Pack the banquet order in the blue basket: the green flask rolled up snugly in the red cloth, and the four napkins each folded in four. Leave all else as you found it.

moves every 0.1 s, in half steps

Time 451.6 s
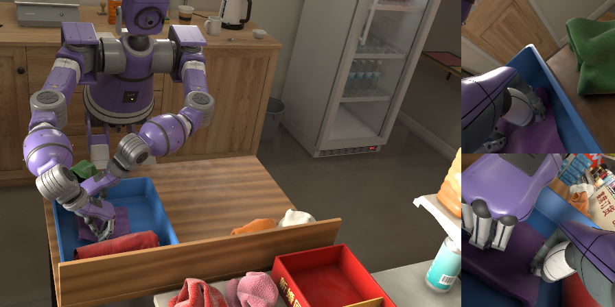C531 R446725497500600500593500537000t515545623i521553625m504548625r488547622e398666551 L437724520503600492593500538000t515456624i521447625m505451625r488453622e502669590

R488500495 L488502495
R488500495 L488502495
R488500495 L490502496
L491502498
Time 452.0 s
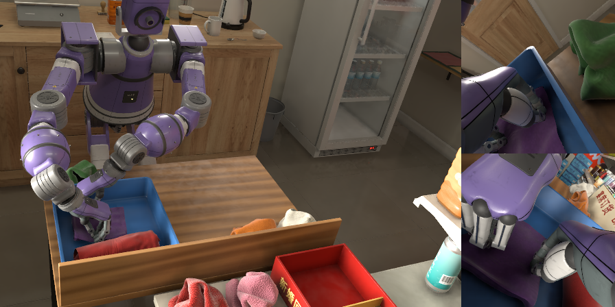C531 R443725496500600500593500537000t515545623i521553625m504548625r488547622e398666551 L435724519503600492593500538000t515456624i521447625m505451625r488453622e499669589

hold
R500502500
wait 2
R500490500 L502492501
R502482501 L502482501
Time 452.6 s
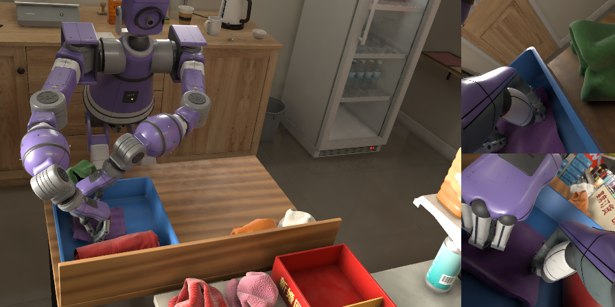C531 R443724496500600500593500537000t515545623i521553625m504548625r488547622e398666551 L435724519503600492593500538000t515456624i521447625m505451625r488453622e499669589

R502474501 L503476500
R502476501e497480495 L503476500
Re501484496
L500494500
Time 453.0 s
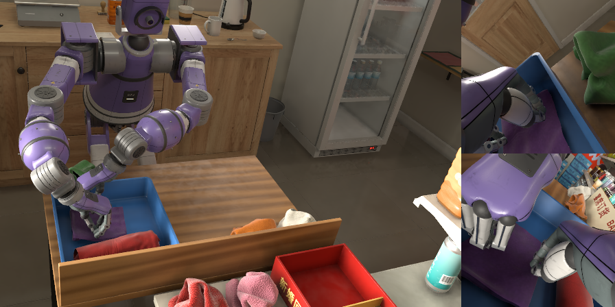C531 R444720496500600500593500537000t515545623i521553625m504548625r488547622e397662550 L435720519503600492593500538000t515456624i521446625m505451625r488453622e500666589

R502502501 Lm500502499r500496500
Rm501499499r500504500
Lt500498499i500502499m500500499
hold
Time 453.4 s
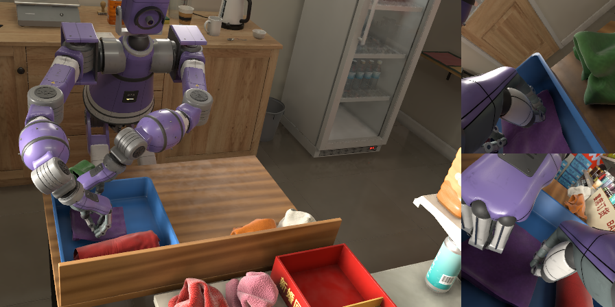C531 R444720496500600500593500537000t515545623i521553625m504549625r488549622e396662550 L435720519503600492593500538000t515456624i521446625m504451625r488450622e500666589

R507500504t501506498i500496498m500500499r500502500 L510498504t500500499i500500499m500499500r500498500
R520498507t501497500i500503500m499507500r500508500 L528498511t500507501i500495501m499493501r499492500
R531498511t500485501i500512501m499513501r500515500 L539498516t500515501i500489501m500490501r500485500e547494509
R535498512t500481501i500513500m500516501r500511500 L541498517t500516501i500488500m500486500r500490500
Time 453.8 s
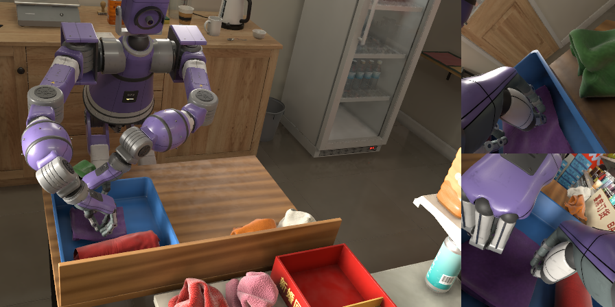C531 R447719497500600500593500537001t515540623i521558625m504556625r488559622e397662550 L440719521503600492593500538006t515463624i521441626m504444625r487441622e506666590

R531498513r500509500 L537498516m500489500r500491500
R526498509t500493501 L531500513r500495500
R523500510t500498500 L528500511
R522500508 L525500508
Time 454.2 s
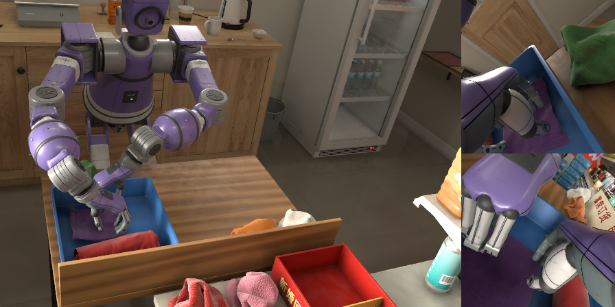C531 R453719499500600500593500537026t515526625i521567625m504567626r487567622e397662550 L446719524503600492593500538026t515473625i521433625m504433625r487432622e513666592

R518502507 L520502507
R515506505 L516506506
R512512505 L512512505
R509516505 L509516505
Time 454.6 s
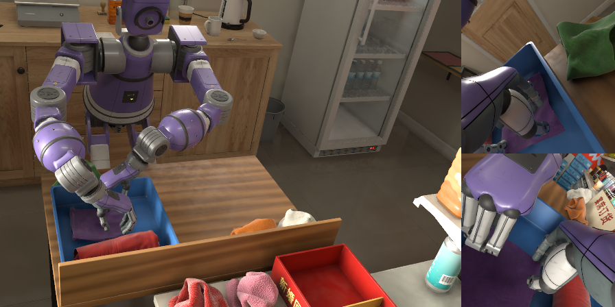C531 R456720501500600500593500537026t515526624i521567625m504567626r487568622e398663550 L450720525503600492593500538026t515474625i521433625m504433625r487432622e517667594

R507518504 L507516504
R504516501 L504514501
R503512500 L503514500
R500510500 L500512500
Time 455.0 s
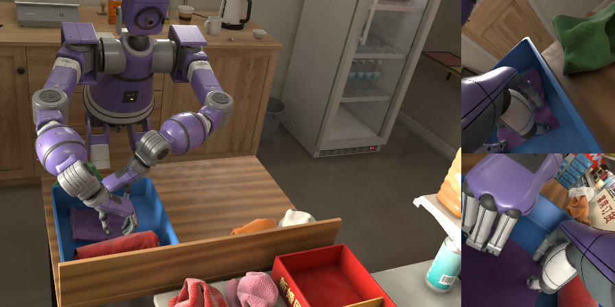C531 R457724501500600500593500537026t515526624i521567625m504567626r487568622e400665551 L451723526503600492593500538026t515474625i521433625m504433625r487432622e517668594

R500508500 L500508500
R498508499 L500508500
R500506500 L500506500
hold
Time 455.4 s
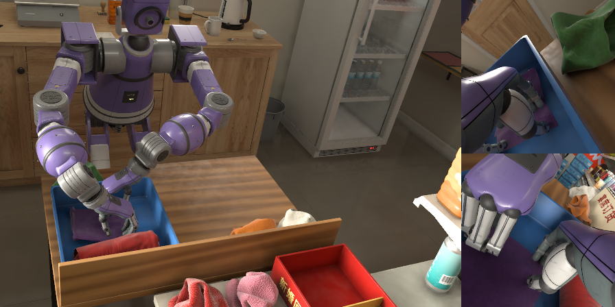C531 R457725501500600500593500537026t515526624i521567625m504567626r487568622e400665551 L451725526503600492593500538026t515474625i521433625m504433625r487432622e517669594

hold
R497504497t500502500i500498500m500497499r500497500 L498504499t500496500i500501501m500503500r500503500
R494502498t500505500i500496500m500495500r500495500 L496502499t500493500i500503501m500505500r500505500
R494502498i500496500m500495500r500495500 L494502498i500504501m500505500r500505500
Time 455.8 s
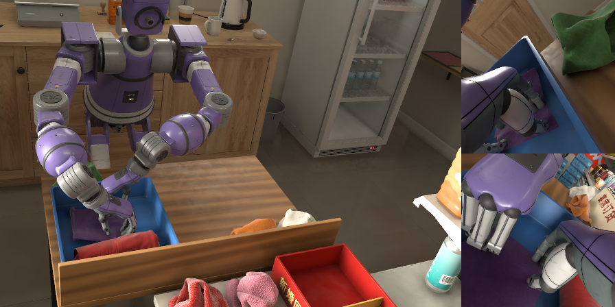C531 R457725501500600500593500537020t515529624i521565625m504564625r487564622e400665551 L450724525503600492593500538018t515469625i521436626m504437625r487436622e517669594

R493502496t500504500i500496500m500495500r500494500 L494504498t500494500i500505500m500505500r500505500
R493502496t500503500i500496500m500495500r500495500 L494504498t500495500i500506500m500505500r500505500
R494502498t500503500i500495500m500495500r500494500 L494504498t500495500i500506500m500505500r500505500
R493502496t500503500i500495500m500495500r500494500 L494504498t500495500i500505500m500506500r500505500
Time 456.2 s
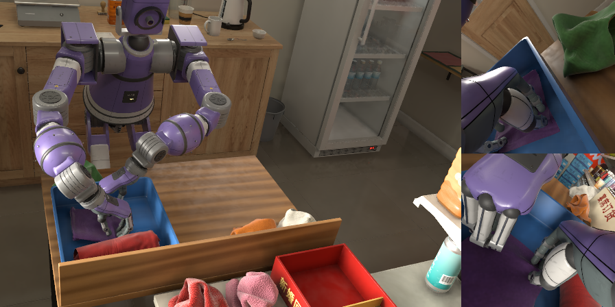C531 R455725500500600500593500537010t515533624i521560625m504558625r487557622e400665551 L449724525503600492593500538005t515463625i521443626m504443626r487442622e515669594

R494502498t500503500i500495500m500495500r500494500 L496504499t500495500i500506500m500506500r500505500
R496502499t499503500i500495500m500495500r500494500 L498504499t500494500i500506500m500506500r500505500
Rt499503501i500494500m500494500r500494500 Lt500493500i500506500m500506500r500505500
Rt500504501i500494500m500494500r500495500 Li500506498m500506499r500506500
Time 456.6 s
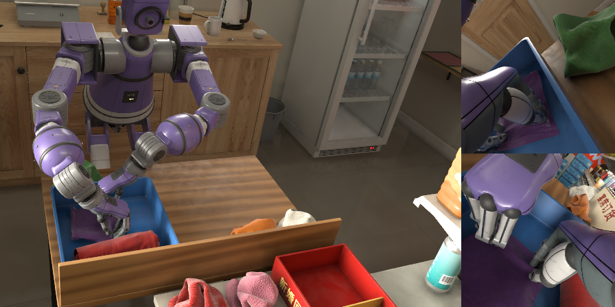C531 R455724500500600500593500537002t515536625i521554626m504552626r487549622e399665551 L448724525503600492593500538000t515458626i521449626m504450626r487448622e515669593

Rt500505500i500493499m500494499 Lt500495498m500502499r500506500
Rt500508499i500493498m500495499 Lt501486495i499509497m501505498
Rt500509499 Lt503479492i499512495m501506497
Rt500508498i499496499 Lt503477492i499512495m501507497
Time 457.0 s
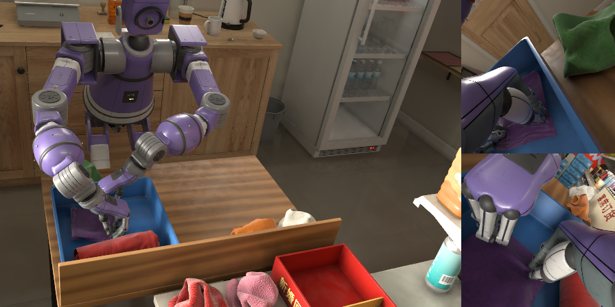C531 R455724500500600500593500537000t515537626i522550626m504550627r487547622e399665551 L449724525503600492593500538000t514457625i522451625m504452626r487453622e515669593

Rt501515495i498492497m500495497 Lm500506497
Rt502521492i498488495m501493496
Rt502523491i499488495m501492496 Lm500507497
Rm501493497 Li497511495
